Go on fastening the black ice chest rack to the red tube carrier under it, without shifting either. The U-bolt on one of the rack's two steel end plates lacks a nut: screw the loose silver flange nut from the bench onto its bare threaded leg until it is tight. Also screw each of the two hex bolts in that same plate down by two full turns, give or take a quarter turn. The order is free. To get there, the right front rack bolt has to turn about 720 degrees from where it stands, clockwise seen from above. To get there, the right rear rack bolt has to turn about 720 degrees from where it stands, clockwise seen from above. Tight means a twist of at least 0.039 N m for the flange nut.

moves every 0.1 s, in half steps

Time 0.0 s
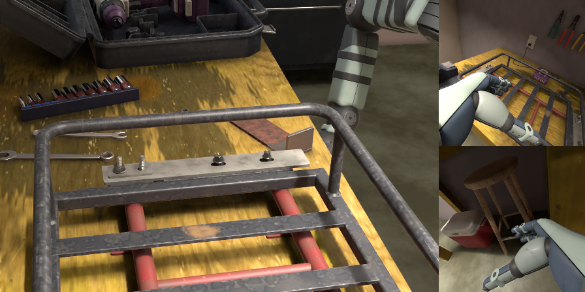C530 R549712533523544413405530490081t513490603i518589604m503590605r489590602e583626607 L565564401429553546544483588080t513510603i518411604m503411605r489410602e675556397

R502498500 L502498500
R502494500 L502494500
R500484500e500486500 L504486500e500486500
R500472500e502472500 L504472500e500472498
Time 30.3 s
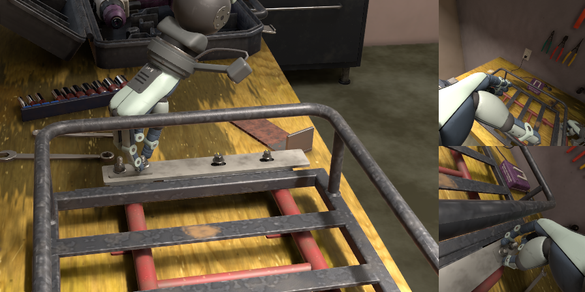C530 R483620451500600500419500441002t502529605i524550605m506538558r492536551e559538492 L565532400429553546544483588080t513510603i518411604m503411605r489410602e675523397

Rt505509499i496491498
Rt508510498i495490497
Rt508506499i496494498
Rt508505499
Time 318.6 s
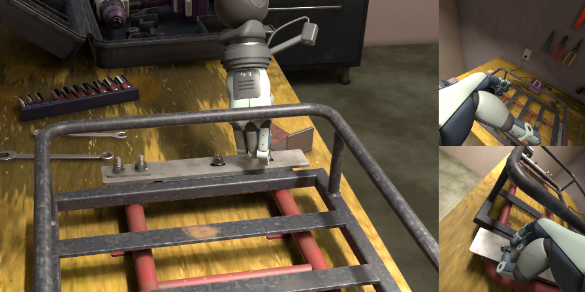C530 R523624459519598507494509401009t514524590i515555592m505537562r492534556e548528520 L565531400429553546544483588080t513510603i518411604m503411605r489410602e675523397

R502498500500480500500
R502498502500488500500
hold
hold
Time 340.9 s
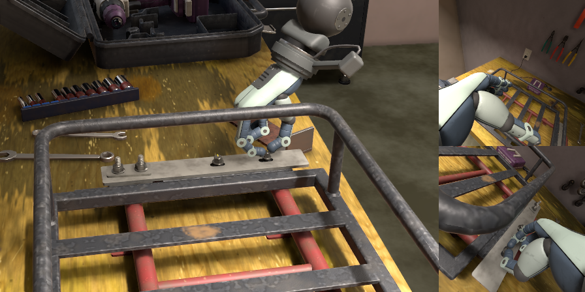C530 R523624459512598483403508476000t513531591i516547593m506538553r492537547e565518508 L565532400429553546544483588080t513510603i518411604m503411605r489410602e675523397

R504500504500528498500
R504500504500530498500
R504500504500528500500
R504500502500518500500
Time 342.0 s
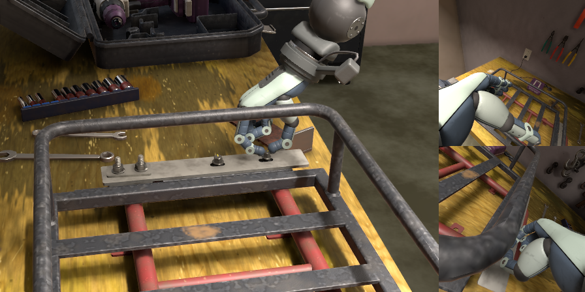C530 R523624459508598481400508497000t513531590i516547593m506538553r492537547e568518503 L565532400429553546544483588080t513510603i518411604m503411605r489410602e675523397

R502500502i500501500
Rt500496500i500503500
Rt500494500i499508499m500499503r500499502
Rt501495500i499508499m500499505r500499504
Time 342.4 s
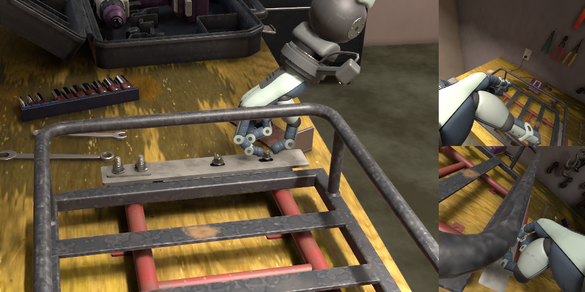C530 R523624459509598481400508497005t513527590i516551593m506538553r492536548e568518503 L565532400429553546544483588080t513510603i518411604m503411605r489410602e675523397

Ri499504499r500499504
Rm499500505r500499505
Ri500499500m499500505r500499504
Ri500499500m500499504r500499503
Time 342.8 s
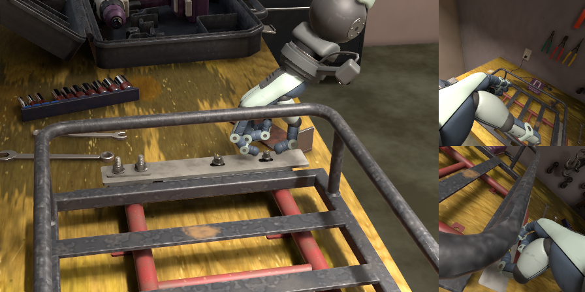C530 R523624459509598481400508497010t514524591i515556592m505537559r492535553e568518503 L565532400429553546544483588080t513510603i518411604m503411605r489410602e675523397

Rr500499502
R500498504500498500500m500500501
R500500504500486500500
R500500502500472500500
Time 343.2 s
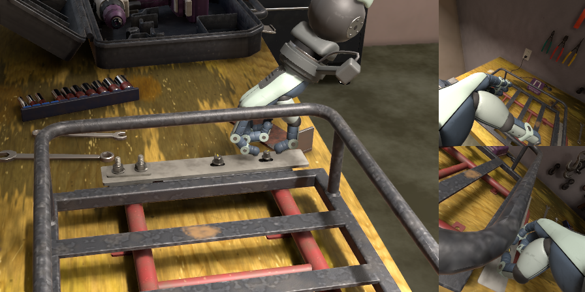C530 R523624459509598482401508492009t514524591i515555592m505537562r492534555e568518504 L565532400429553546544483588080t513510603i518411604m503411605r489410602e675523397

R500500502498458500500
R500498502498444500500
R498498504500436500500
R498498502500434502500
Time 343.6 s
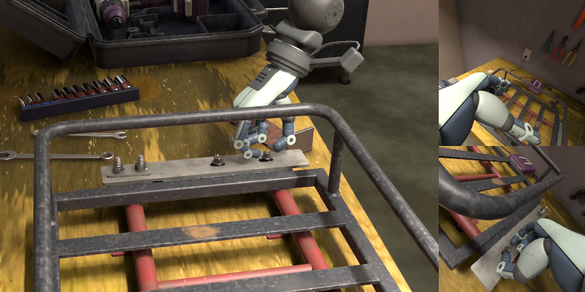C530 R523624459515598486409508460009t514524591i515555592m505537562r492534555e561518512 L565531400429553546544483588080t513510603i518411604m503411605r489410602e675523397

R500500502500432500500
R500500502500430500500
R500500500500430500500
R500498500500434502500
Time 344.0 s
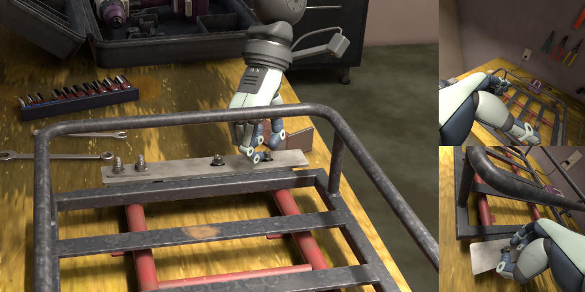C530 R523624459521598497446509416009t514524591i515555592m505537562r492534555e553522520 L565531400429553546544483588080t513510603i518411604m503411605r489410602e675523397

R502498502500440502500
R502498502500446500500
R502500502500460500500
R502500500500474500500
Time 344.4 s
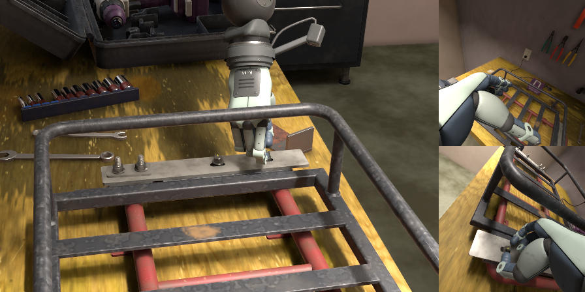C530 R523624460520598505483508402009t514524591i515555592m505537562r492534555e549527520 L565532400429553546544483588080t513510603i518411604m503411605r489410602e675523397

R502498500500488500500
hold
R502500502
hold
Rt500501500i500498500
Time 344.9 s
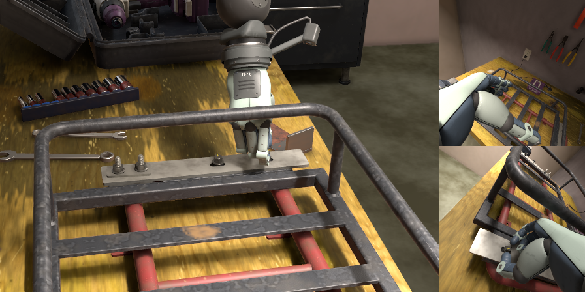C530 R523624459519598506488509401009t514524591i515555592m505537562r492534555e549527520 L565531400429553546544483588080t513510603i518411604m503411605r489410602e675523397

R502498502500504500500t500505500i500495500
R502498502500508500500
Ri500495500
Ri500495500
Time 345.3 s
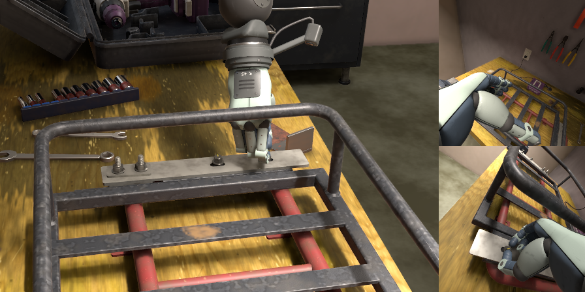C530 R523624459520598506485509402002t514528591i515550592m505537562r492534555e549527520 L565531400429553546544483588080t513510603i518411604m503411605r489410602e675523397

Rt500501500i501495500
Rt500502500i500500499
Rt500503500
Rt500504500
Rt500504500
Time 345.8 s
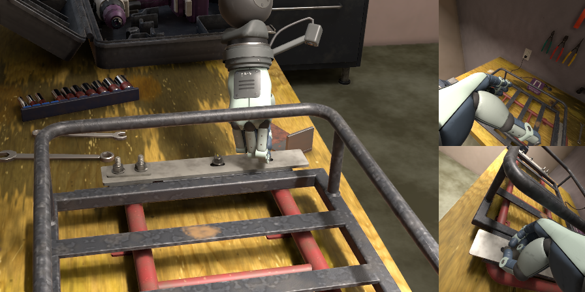C530 R523624459520598506485509402000t514531591i515549591m505537562r492534555e549527520 L565532400429553546544483588080t513510603i518411604m503411605r489410602e675523397

R500498502498502500500t500500499
R500500502498508500500t501503497i501496498m500500499r500500499
R502500502500516500500i501495498
R502498502500518500500m500500498r500500498
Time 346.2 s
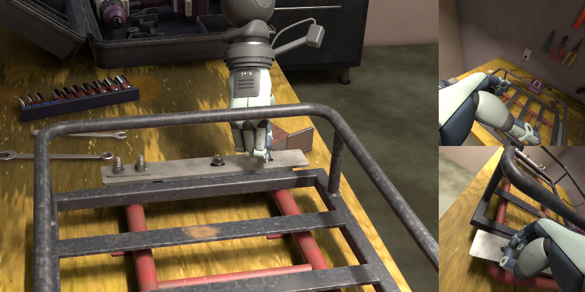C530 R523624459520598504478508403000t515532590i516549591m505537562r492534555e549526520 L565531400429553546544483588080t513510603i518411604m503411605r489410602e675523397

R502498502500516500500t500504498
R502498502500510500500t501505498i501495498m500500498
Rr500501499
R502498502t501506497i501494497
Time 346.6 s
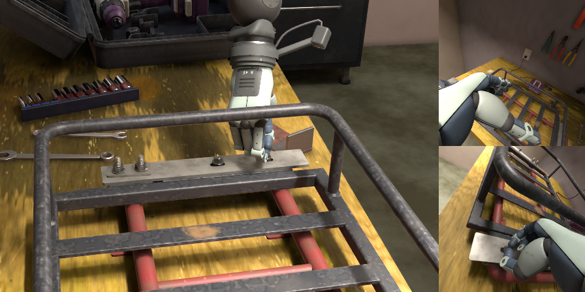C530 R523624459521598502471508405000t514532590i516548591m505537559r492534553e550525521 L565531400429553546544483588080t513510603i518411604m503411605r489410602e675523397

hold
Rt501508496i501493496m500500499r500500499
hold
Rt501509495i501491495
hold
Rt502510494i502490494m500500499r500500499
hold
Rt502512494i502489494
Rt503512493i503488493
hold
Rt502513492i502487492m500500499
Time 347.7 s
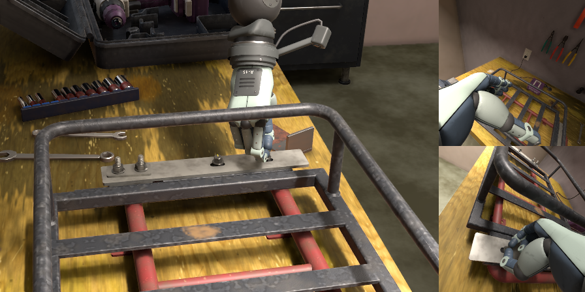C530 R523624459521598502471508405000t514532590i515548592m505537557r492534551e550525521 L565531400429553546544483588080t513510603i518411604m503411605r489410602e675523397

hold
Rt503515491i503486491r500501499
hold
Rt503516490i503485490m500500499
hold
Rt503517489i503484489r500500499
hold
Rt504518488i504483488
hold
Rt504519487i504482486m500500499
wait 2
Rt504520486i505480485r500500499
hold
Rt504521485i505480484m500501499
Rt504522484i505479483
hold
Rt505523483i506478482r500501499
hold
Rt505524482i506478481m500500499
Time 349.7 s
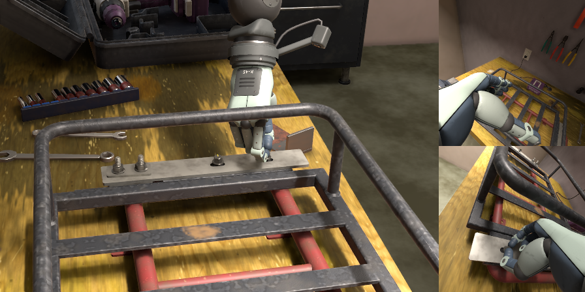C530 R523624459520598502471508405000t514532591i515548592m505538553r492536547e550525521 L565531400429553546544483588080t513510603i518411604m503411605r489410602e675523397

hold
hold
R502500502500510500500
R502500502500520500500
R502500502500522500500
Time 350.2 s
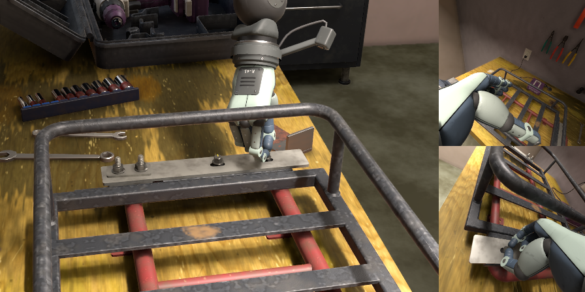C530 R523624459521598501464508407000t514533591i515548592m505538553r492536547e551524521 L565531400429553546544483588080t513510603i518411604m503411605r489410602e675523397

R502500502500522500500
R502500502500522500500t506523483i506478482
R502500502500522500500t506521485i505480484m500500499
R502500502500522500500i505479483
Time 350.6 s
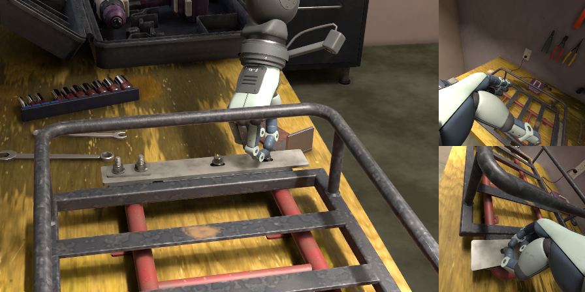C530 R523624459521598497449508414000t513533591i515549592m505538553r492536547e553522520 L565531400429553546544483588080t513510603i518411604m503411605r489410602e675523397

R502500502500524500500t507523482i506478481
R502500502500528500500t507524481i506477480
R502500502500530500500
R502500502500520500500
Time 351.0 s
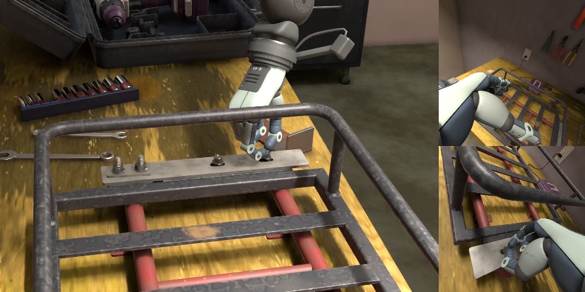C530 R523624459519598493432508427000t512532591i515549592m505538552r492536547e555520518 L565531400429553546544483588080t513510603i518411604m503411605r489410602e675523397

hold
hold
R502500502500514500500
R502500502500528500500
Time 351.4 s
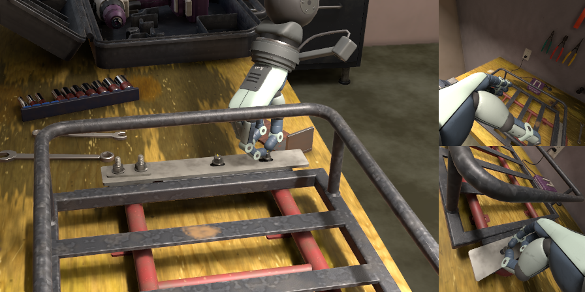C530 R523624459519598492428508431000t512532591i515548592m505538552r492536547e557520518 L565531400429553546544483588080t513510603i518411604m503411605r489410602e675523397

R502502502500534500500
R504502502500534500500
R504502502500534500500
R504502502500534500500
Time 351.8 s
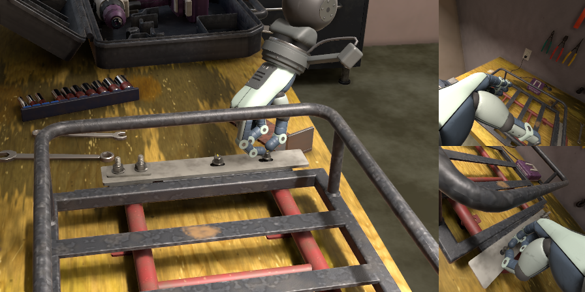C530 R523624460516598487413508452000t512532591i515548592m505538552r492536547e560518513 L565531400429553546544483588080t513510603i518411604m503411605r489410602e675523397

R504502500500534500500t509524480
R504502500500534500500
R504502500500534498500
R504502498500534498500
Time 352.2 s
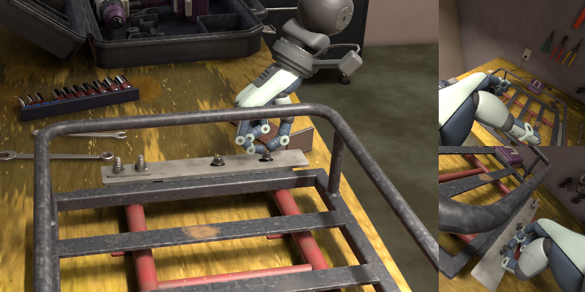C530 R523624460512598483403508479000t512532591i515547592m505538552r492536547e565518508 L565531400429553546544483588080t513510603i518411604m503411605r489410602e675523397

R504502498500534500500
R504502498500530500500
R504502496500518500500
Rt509525479i506479482
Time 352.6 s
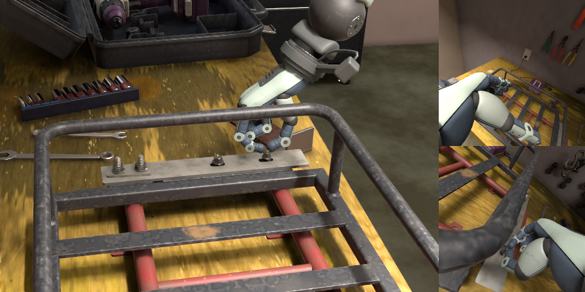C530 R523623460508598481400508497000t512532591i515547591m505538552r492536547e568518503 L565531400429553546544483588080t513510603i518411604m503411605r489410602e675523397

hold
hold
R502500500500500500500
hold
hold
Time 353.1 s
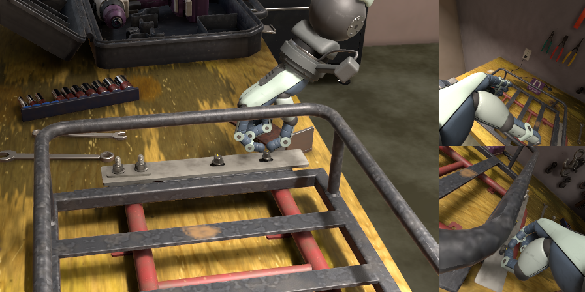C530 R523623461508598481400508497000t513532591i515547591m505538552r492536547e568518503 L565532400429553546544483588080t513510603i518411604m503411605r489410602e675523397

hold
R502498502500500500500
hold
hold
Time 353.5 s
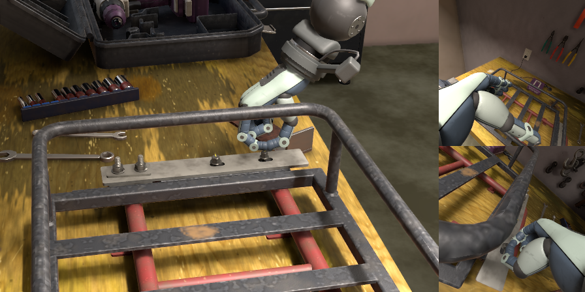C530 R523624461508598482400508497000t516536589i516543589m505538552r492536547e568518503 L565532400429553546544483588080t513510603i518411604m503411605r489410602e675523397

Rt504521482i505482485
Rt503520483
R500500504i505483486
Rt504519483i505484486
Rt502513488i503489490m500500502r500499501
Rt500499496i501502498m500499503r500499504
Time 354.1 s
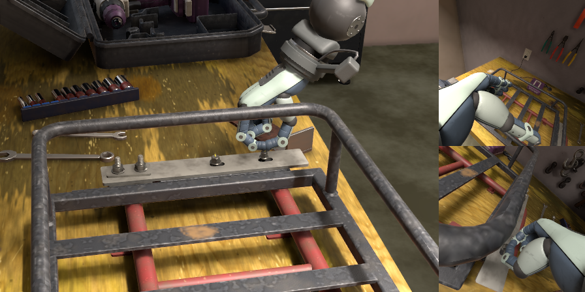C530 R523623461508598481400508497000t516537589i516543589m505538552r492536547e568518503 L565531400429553546544483588080t513510603i518411604m503411605r489410602e675523397

Rt499486502i499514503m500500506r500498506
Rt498483504i498516504m500499508r500499505
Rt499487503i498512504r500499504
Ri499504501m500500504r500500503
